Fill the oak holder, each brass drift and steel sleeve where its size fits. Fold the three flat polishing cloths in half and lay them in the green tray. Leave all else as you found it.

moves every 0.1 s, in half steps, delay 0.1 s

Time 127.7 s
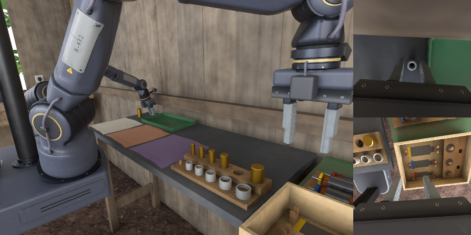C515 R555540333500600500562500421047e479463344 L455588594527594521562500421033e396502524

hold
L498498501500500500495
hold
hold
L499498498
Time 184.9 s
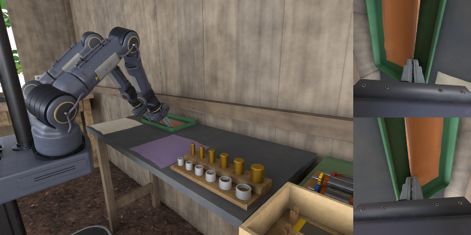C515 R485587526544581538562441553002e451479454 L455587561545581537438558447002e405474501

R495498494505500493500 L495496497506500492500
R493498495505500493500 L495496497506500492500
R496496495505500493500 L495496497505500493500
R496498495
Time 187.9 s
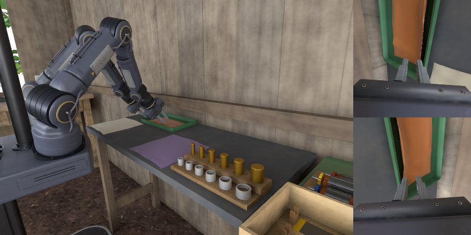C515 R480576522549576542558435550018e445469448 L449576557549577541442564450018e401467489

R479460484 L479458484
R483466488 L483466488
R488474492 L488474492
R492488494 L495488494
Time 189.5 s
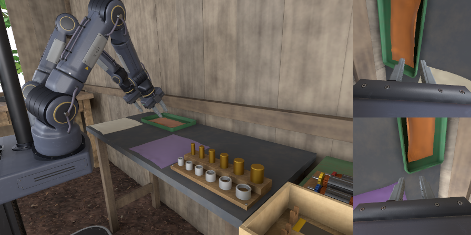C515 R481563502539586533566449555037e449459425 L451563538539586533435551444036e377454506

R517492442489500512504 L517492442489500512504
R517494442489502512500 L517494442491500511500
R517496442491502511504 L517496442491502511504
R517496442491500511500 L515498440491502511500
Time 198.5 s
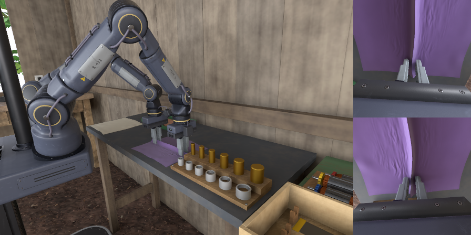C515 R502590438500600500577500564014e469473398 L472590473500600500423500436014e413483494

hold
R497502500500500500495 L496502501500502500495
hold
L496502501500500500500
hold
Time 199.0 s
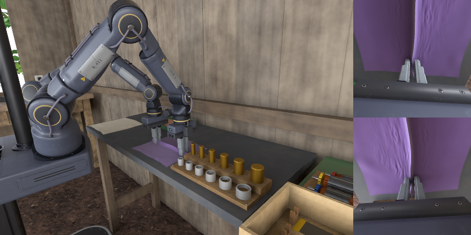C515 R502590438500600500577500564009e469473398 L472590473500600500423500436009e413483494

R497502500500500500497 L496502501500500500497
hold
R497502500500500500504 L497502500500500500505
hold
R497502500500500500495 L496502501500500500495
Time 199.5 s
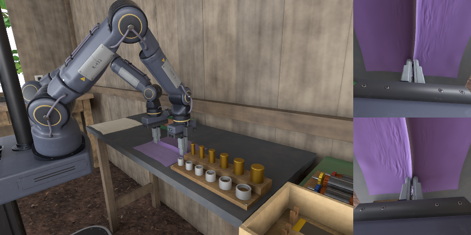C515 R502590438500600500577500564003e469473398 L472590473500600500423500436003e413483494

hold
hold
hold
hold
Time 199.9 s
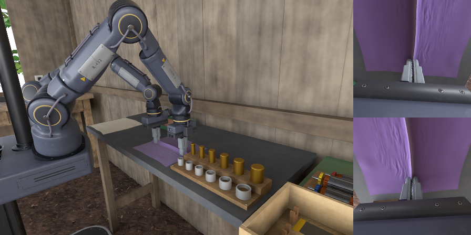C515 R502590438500600500577500564002e469473398 L472590473500600500423500436002e413483494

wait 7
R497492500 L497492500
R497482500 L497480500
R497466500 L497464500
R497454500 L496454501
R497448500 L496450501
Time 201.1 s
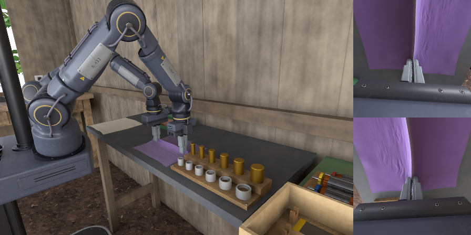C515 R502586438500600500577500564002e466470396 L472585473500600500423500436002e411480494

R498446501 L498448501
R498446501 L498446501
R497446500 L498444501
R497448500 L497448500
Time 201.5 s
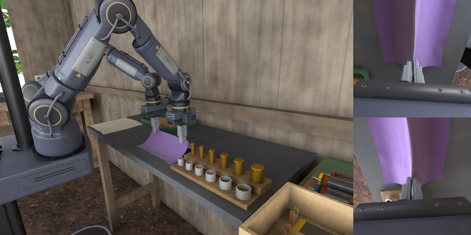C515 R502575438500600500577500564002e461465393 L472575474500600500423500436002e407475495

R498448501 L497448500
R498448504502500499500 L498448504
R496444508 L498444510502500499500
R497442515502500496500 L496444517
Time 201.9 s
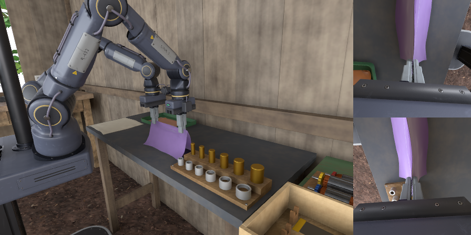C515 R502564438501600501577499564002e455461391 L472564474500600500423500436002e403471495

R497450521502500496500 L495450519503500497500
R498460525502500496500 L498460525503500495500
R498472525503500497500 L497472528503500495500
R496480529505500496500 L496480532503500495500
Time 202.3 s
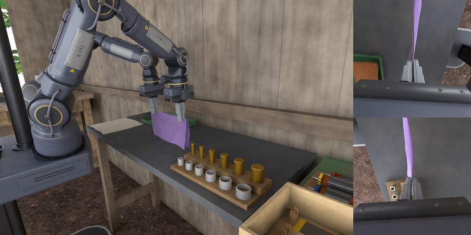C515 R502554443503600502577496564002e452458392 L472554479504600502423504437002e399467497

R494484534503500495500 L494486534505500496500
R492486538503500495500 L492488538505500496500
R492488540503500495500 L492488540505500496500
R493490545503500495500 L490488545503500495500
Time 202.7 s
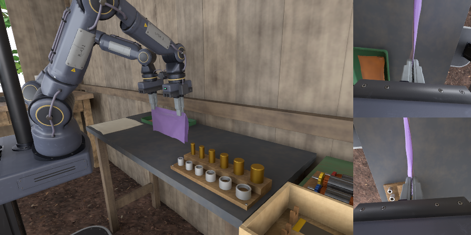C515 R501552450506600505577493564002e452458394 L471552486506600505423508437002e396464499

R490490547505500493500 L489490546503498495500
R490490550505500493500 L490490550505498493500
R488490551505498493500 L488490551506500495500
R490492553505498493500 L490492553505500493500
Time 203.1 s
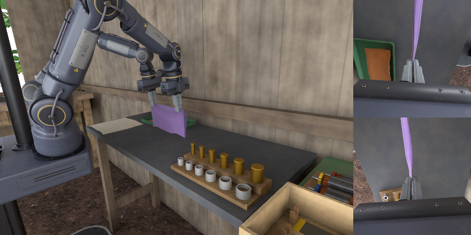C515 R499550460510599508576488563002e453458397 L470550495510599508424512436002e391462503

R491492555506500495500 L489494556505500493500
R489494556506500495500 L489492556505500493500
R491494557506500492500 L489494556506500495500
R491494557506500492500 L491494557506498492500
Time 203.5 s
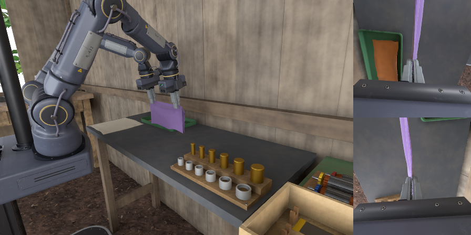C515 R497549471514598511575482563002e454459403 L468549506514598511424518437002e387460507

R492494556505500493500 L491496557506498492500
R494496555505498493500 L492496553505500493500
R494496555506498492500 L492496553506500495500
R495498551506500492500 L495498551508500494500
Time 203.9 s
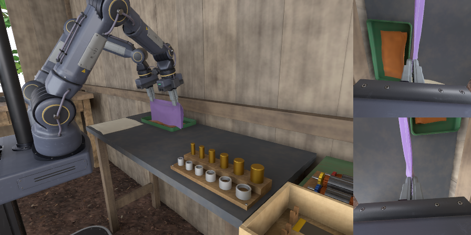C515 R496548483518597515574476563002e456460409 L466548518518597515426524437002e383459511

R496498548505500493500 L497498549506500492500
R497498547505500493500 L499498548505500493500
R499498548506500492500 L497498549505500493500
R501498548506500492500 L499498548506500492500
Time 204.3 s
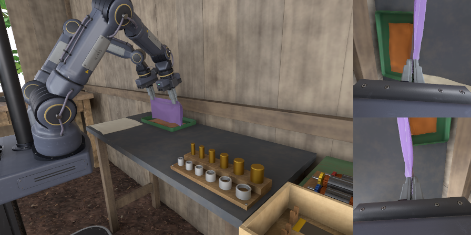C515 R496548493523596519573470562002e456462415 L466548528523596519427529438002e381459513

R500498550506500492500 L499498548506500492500
R500498550506500492500 L500500550506500492500
R501500548506500492500e509516529 L501500548506500492500
R503500550506500492500e508516532 L501500551506498492500
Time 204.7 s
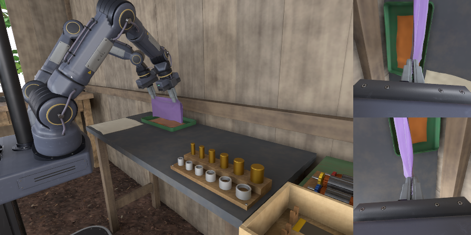C515 R496548504528593523571464560002e457464422 L466548539528593523429536440002e379460516

R503502547506500492500 L503500547506498492500
R503500547508500491500 L504500549508500491500
R503500547508500491500 L503502547508500491500
R506502547506500492500 L504502549506500492500
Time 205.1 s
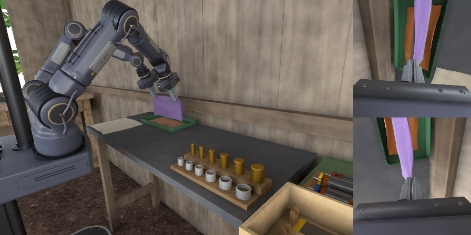C515 R497549514533590527569457558002e457466429 L467548549533590527431543442002e379461519

R506502547506500492500 L506502547506500492500
R507502546506498492500 L507502546506500492500
R509502545508500494500 L506502545508500494500
R510502544508500494500 L509502545506500495500
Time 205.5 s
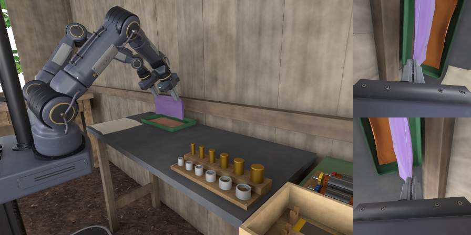C515 R498549524537587531566451557002e457470436 L469549559538587531434549443002e379463522

R510504544505500493500 L510504544505500493500
R510506544505500493500 L512506542505500493500
R511508541505500493500 L511508541505500493500
R514514538505500493500 L515514540506500495500
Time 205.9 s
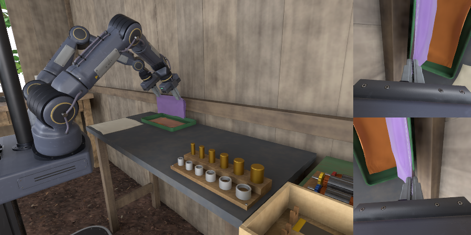C515 R501551533541585534564447555002e457474443 L471551568541585534436553445002e381466525

R515520537503500495500 L515518540505500496500
R514520533505500496500 L514520533505500496500
R512516527 L511516525
R508510516 L507512515
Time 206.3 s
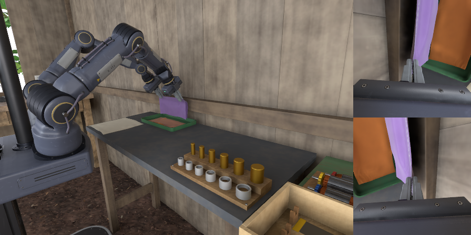C515 R504555541543582537563443553002e457480449 L474555576543582537437557447002e384471528

R505506509502500499500 L506506510500500497500
R501502504 L501502504
hold
hold
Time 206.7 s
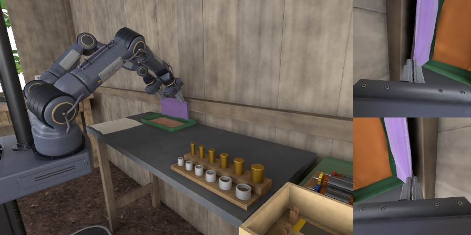C515 R505556543544582537562443553002e457482450 L475556578544582537438557447002e384472529

hold
hold
hold
R501498494 L502498496
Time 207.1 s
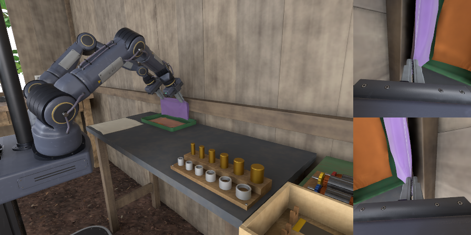C515 R505556543544582537562443553002e457482450 L475556578544582537438557447002e384472529

hold
hold
hold
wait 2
R499504498 L496504498
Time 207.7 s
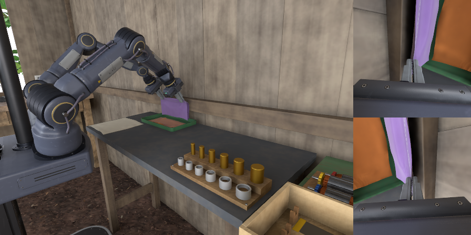C515 R505556543544582537562443553002e457482450 L475556578544582537438557447002e385472529

R497510500 L496510498
R496516498 L497516500
R495520497 L496518498
R492520494 L491520495
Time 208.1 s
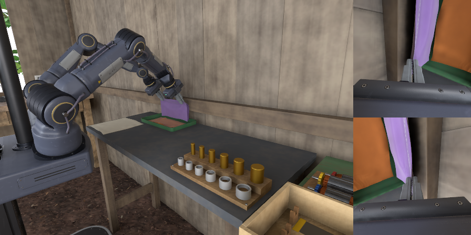C515 R505560543544582537562443553002e457483451 L475559578544582537438557447002e385473530

R489520491 L488520492
R485518489 L485518489
R484518484 L484518484
R483518483 L483518486
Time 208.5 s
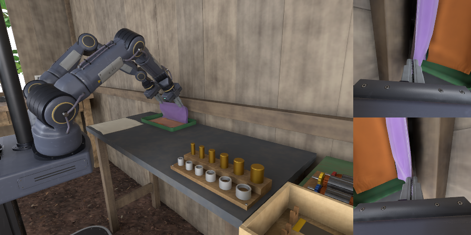C515 R502564541544582537562442553002e457482451 L472564576544582537438557447002e386472528

R484516484 L484516484
R486516486500500497500 L483516486
R484516487 L483516486502500499500
R483518486 L484516487503500497500
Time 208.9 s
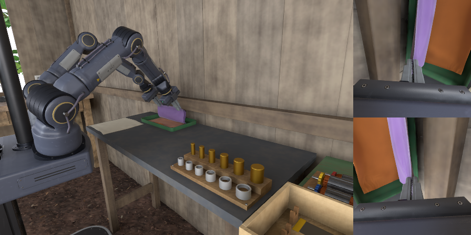C515 R499568538545581538562442553002e455480451 L469568573545582537438558447002e387471526

R484518484502500499500 L486516486
R484518484 L486518486
R484516487502500499500 L483518486502500499500
R484516487500500497500 L483516486503500497500
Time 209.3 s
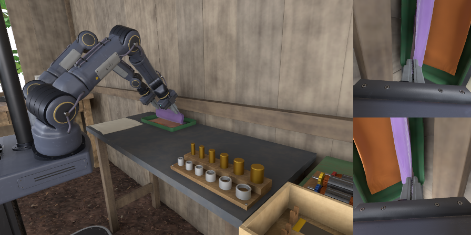C515 R496572536545581538561441552002e452478452 L466572571546581538439559448002e389470523

R484516487502500496500 L484516484
R484516484 L486516486502498499500
R483516486503500497500 L484518487502500499500
R484516487e488498507 L483516486503500497500
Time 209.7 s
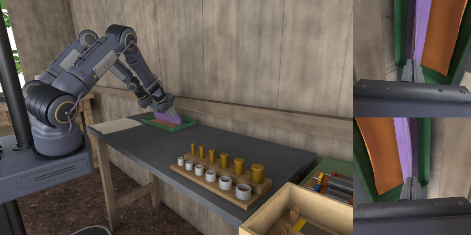C515 R493576533547579540560439552002e448476454 L463576568547579539440561449002e393469517

R483516486502500499500 L483516486
R484516484502500499500 L484516484503500497500
R484516484503500497500 L484516487
R483516486 L483516486
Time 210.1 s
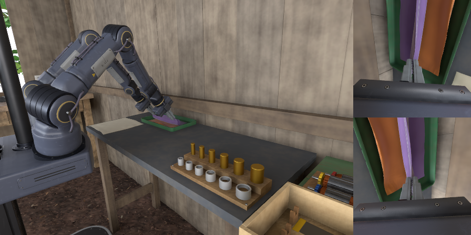C515 R490579530547578541559438551002e444476456 L460579565548578540440562449002e399470508

R484516487500500497500 L484516487502500499500
R484516487500500497500 L484516484503500497500
R483516486 L484516484
R486512486502500499500 L485512489
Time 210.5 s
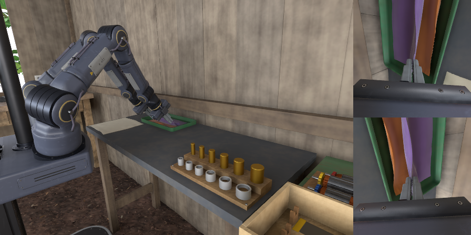C515 R487583528548577541558437551002e439475459 L457583563549577541441564450002e404473501

R488510489502500499500 L488510492502500499500
R492508494 L492506494
R495504494 L495504494
R496500495502500499500
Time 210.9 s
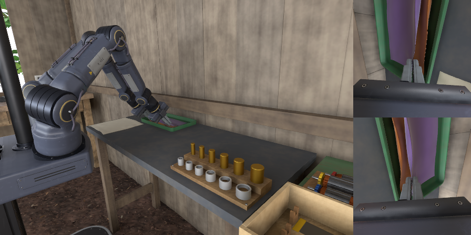C515 R485585526549577541558436550002e438476460 L455584562549577541441564451002e406474498

hold
hold
hold
R500500500500500500516 L499498498500500500516
hold
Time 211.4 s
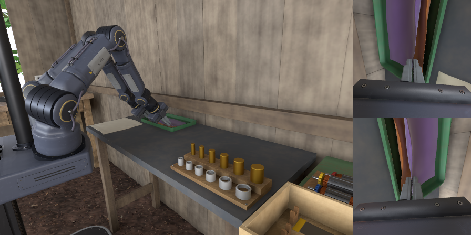C515 R485585526549576542558435550002e438476460 L455585561549577541441564451002e406474498

R499498498
hold
hold
hold
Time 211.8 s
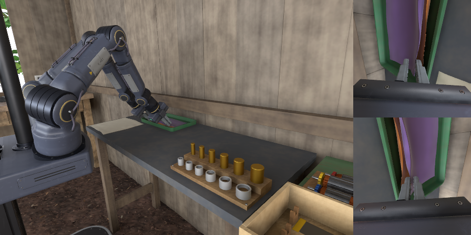C515 R485585526549576542558436550018e438476460 L455585561549577541441564451018e406474498

L500498500
R503496500 L501496502
R504494502 L501494502
R504492502 L504492502
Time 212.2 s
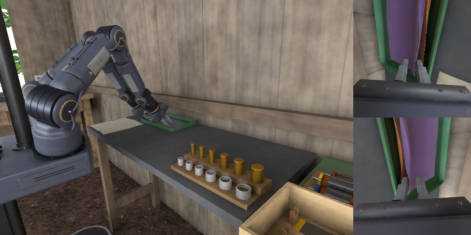C515 R486584527549576542558436550018e438476460 L456584562549577541441564451018e406474499

R501494502 L504492502
R501496502
R499494498 L497494500
R495488494 L493490495
